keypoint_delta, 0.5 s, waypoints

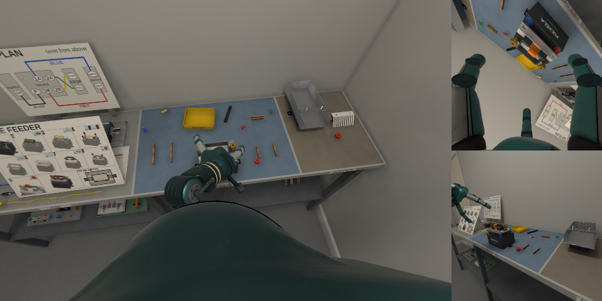R -30 573 332, -5 70 71, -96 15 -22, 148, tips 0 -84 153, 73 42 153, -73 42 152. Base. Camera 1688, 0 86 52, 100 0 0

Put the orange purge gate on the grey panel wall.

done
